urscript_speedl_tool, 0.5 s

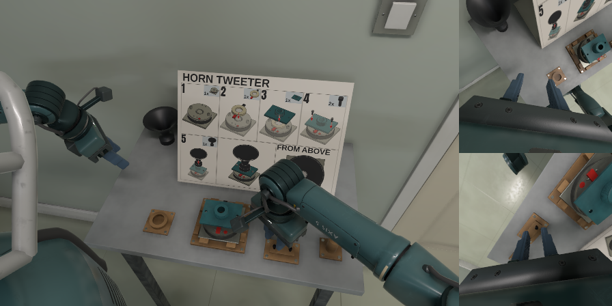R 70 643 323, 1 100 0, -63 0 78, 24. L -281 536 483, 31 93 20, 55 0 -84, 47. Base. Camera 709, -3 74 67, 100 5 0

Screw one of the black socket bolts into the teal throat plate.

speedl(in_tool([-0.005, 0.003, 0.063, 0.00, 0.00, 0.02]), a=5) # right
rq_move(200) # right
speedl(in_tool([0.000, 0.000, 0.000, 0.00, 0.00, 0.00]), a=5) # left
rq_move(145) # left
set_base([0.000, 0.000, 0.000])
